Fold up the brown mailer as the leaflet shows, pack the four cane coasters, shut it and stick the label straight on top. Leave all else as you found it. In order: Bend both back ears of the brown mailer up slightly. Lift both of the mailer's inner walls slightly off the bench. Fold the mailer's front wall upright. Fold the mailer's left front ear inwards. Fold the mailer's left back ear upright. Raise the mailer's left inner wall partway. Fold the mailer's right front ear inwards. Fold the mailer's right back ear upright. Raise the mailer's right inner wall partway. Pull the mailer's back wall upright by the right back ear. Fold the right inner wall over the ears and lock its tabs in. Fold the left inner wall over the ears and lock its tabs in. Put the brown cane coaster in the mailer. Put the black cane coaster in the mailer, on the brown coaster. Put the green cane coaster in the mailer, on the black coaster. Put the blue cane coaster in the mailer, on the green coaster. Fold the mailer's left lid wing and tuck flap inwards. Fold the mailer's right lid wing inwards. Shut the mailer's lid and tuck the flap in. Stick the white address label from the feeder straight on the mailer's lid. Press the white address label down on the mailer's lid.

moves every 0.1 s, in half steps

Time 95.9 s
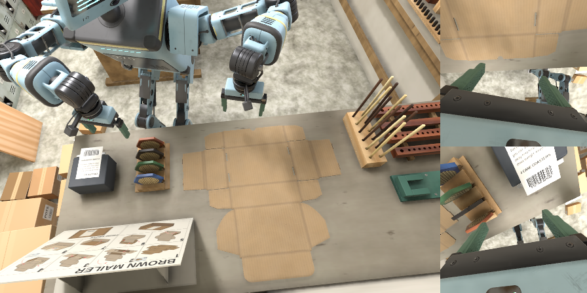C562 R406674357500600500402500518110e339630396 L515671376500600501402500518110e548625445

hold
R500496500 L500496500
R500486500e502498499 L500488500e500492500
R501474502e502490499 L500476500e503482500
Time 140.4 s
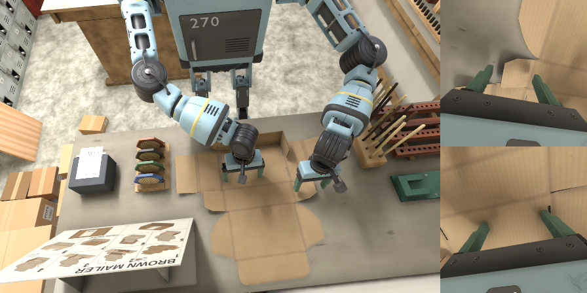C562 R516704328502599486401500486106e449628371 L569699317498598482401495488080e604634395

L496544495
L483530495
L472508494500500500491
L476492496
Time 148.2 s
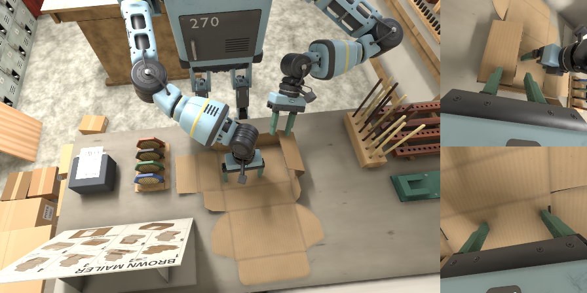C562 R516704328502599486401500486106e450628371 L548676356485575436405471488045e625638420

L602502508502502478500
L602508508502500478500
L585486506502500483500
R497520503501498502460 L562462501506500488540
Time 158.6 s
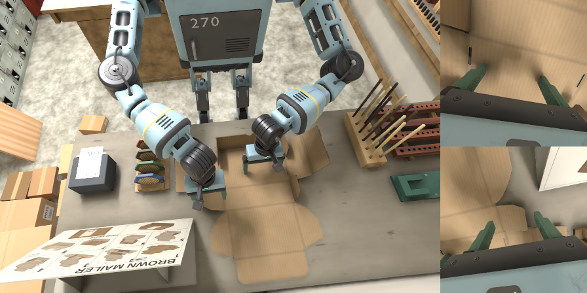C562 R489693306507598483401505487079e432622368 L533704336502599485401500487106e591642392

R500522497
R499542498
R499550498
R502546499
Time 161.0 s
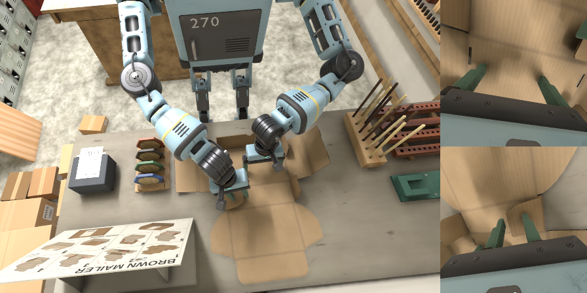C562 R514699309534593487406532488036e443630371 L533704336502599485401500487106e591642392

R507526499501500494500
R503522497
R503516497
R500512497501500502510
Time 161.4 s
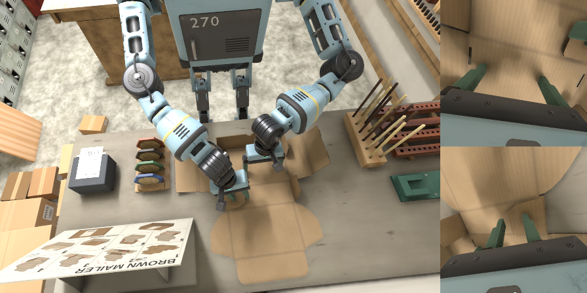C562 R514701310535593487407534488035e444632371 L533704336502599485401500487106e591642392

R489490496501500507500
R475466494498500517500
R457450491496500524500 L505530503
R452442492497500525500 L508528504
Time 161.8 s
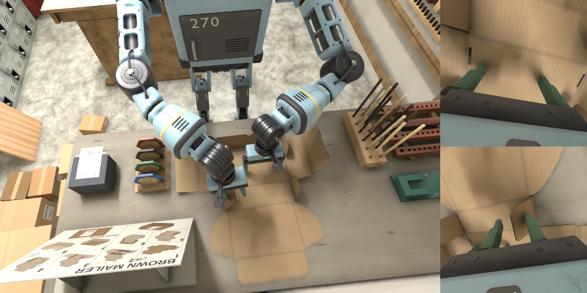C562 R508693309523596485403521487045e441627369 L533704336502599485401500487106e591643392

R453438496499500518500 L514526504
R460434504499500511540 L519526505
R459456523492502506540 L522524505
R459484541484502505540 L522526505
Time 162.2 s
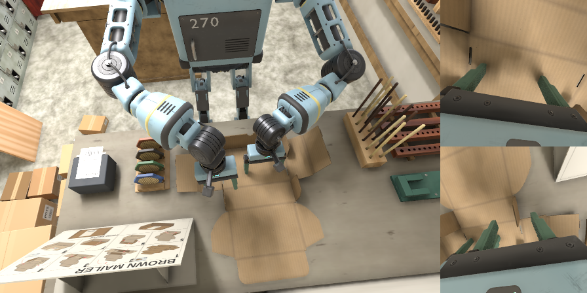C562 R498681312515597480402513487074e430618367 L534704336502599485401500487105e592642392

R456500551483502504540 L522526505
R453500556480502504527
R446500567475502504500 L518526503
R439500575473502504500
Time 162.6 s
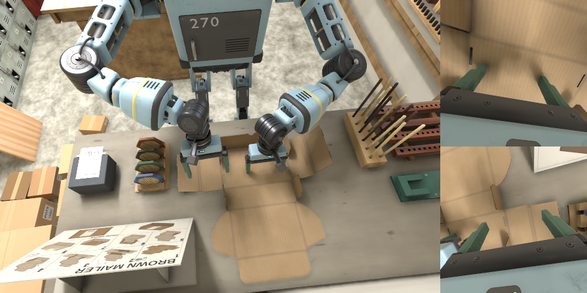C562 R486681325512592463401508487108e411615370 L535704336502599485401500487105e593642393

R433508580470502504500 L513528503
R429522583470502504500 L508530504
R435548578471502503500 L507532505
R448570560474502500500 L504534505
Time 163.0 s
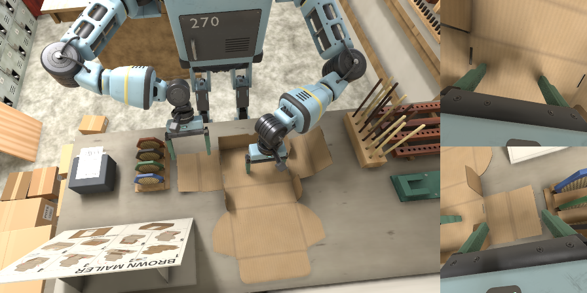C562 R472687342510582443401504488108e393619378 L535704336502599485401500487105e593642393

R471556534486500498500
R490522510
R500502497
R503502497500500500500
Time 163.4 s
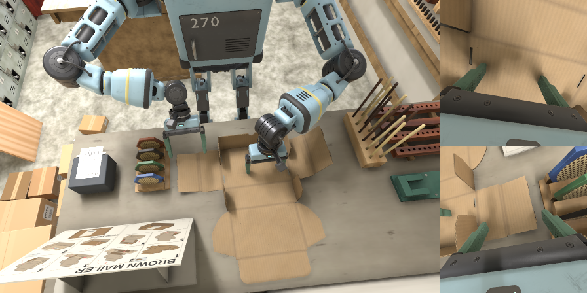C562 R469692346511579440401504487108e390624381 L535704336502599485401500487105e593642393

hold
R500502497
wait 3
R499500496
hold
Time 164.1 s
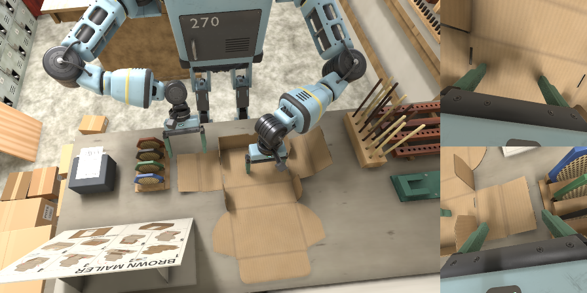C562 R469692345511579439401504487108e390624382 L535704336502599485401500487105e593642393

hold
hold
R497522500
R493544501
R496552501
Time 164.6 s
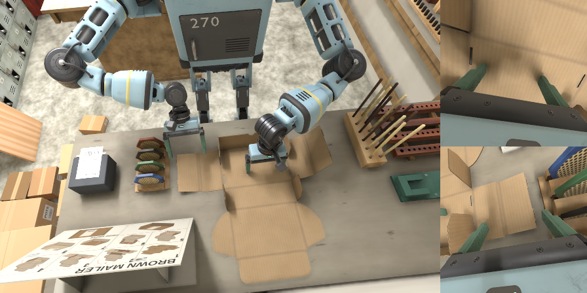C562 R468696346511579439401504488108e389626382 L535704336502599485401500487105e593642393

R500546497
R512532498
R521512501
R523486500
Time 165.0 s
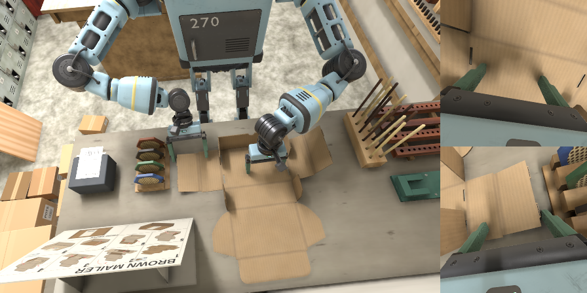C562 R470703346511579439401504487108e392631382 L535704336502599485401500487105e593643393

R519466498
R526456500500500500500
R530460502
R532470502
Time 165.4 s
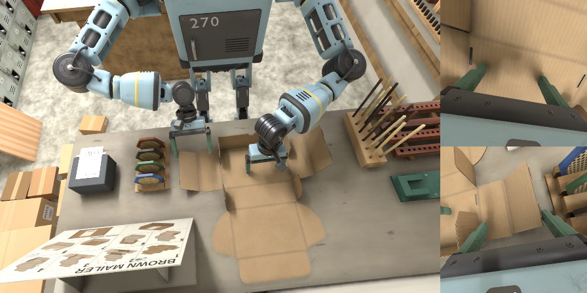C562 R474694347509579439401503489109e395627379 L535704336502599485401500487105e593642393

R532478502502498499487
R534482501
R531482500500498497481
R528476500e520484486
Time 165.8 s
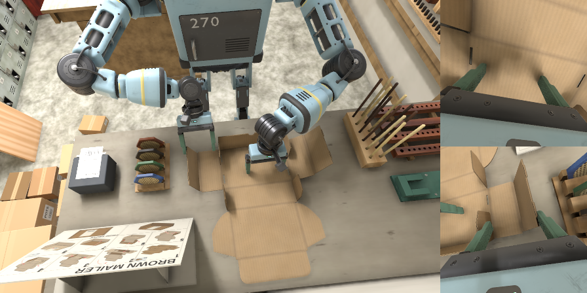C562 R480690348509579439401503488084e400626376 L535704336502599485401500487105e593643393

R530468502500498497485
R528464500502500493500
R527464499504500489487
R530466499502500486500
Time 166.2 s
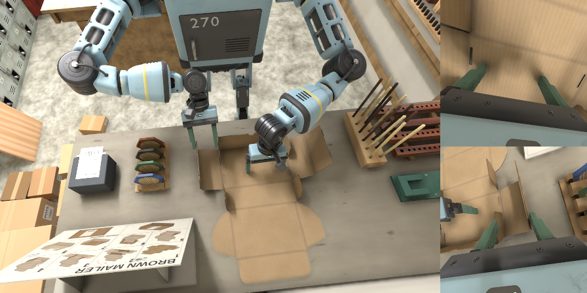C562 R485682348513579440401507488058e403622374 L535704336502599485401500487105e593642393

R536470500500500484490
R541476500502498483500
R545482502502498483497
R552490501503500482500
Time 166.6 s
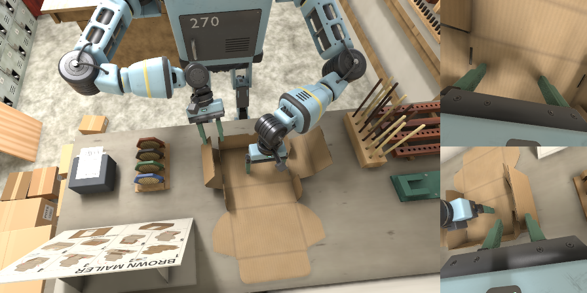C562 R494676349523577441403519488045e405622373 L535704336502599485401500487105e593642393

R558498502503500482500
R561504502502500480500
R548508502502500483500
R492502496502500499500
